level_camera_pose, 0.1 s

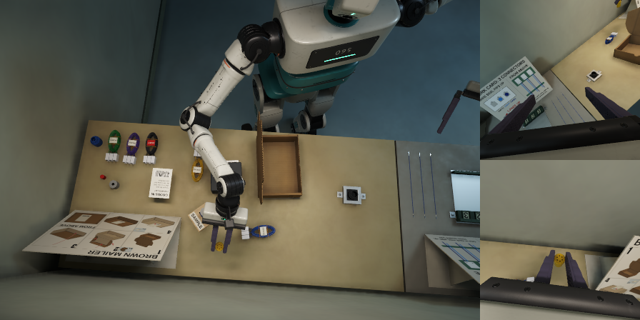R -60 1047 -4, -15 76 -63, -99 -8 15, 27. L 715 936 329, -24 64 -73, -83 26 50, 128. Base. Camera 1256, 1 96 26, 100 -1 0
R485762249485576437401492515027 L679734332476564427417526550128 B500500500

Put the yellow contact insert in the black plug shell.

R493752255486578439401491511000
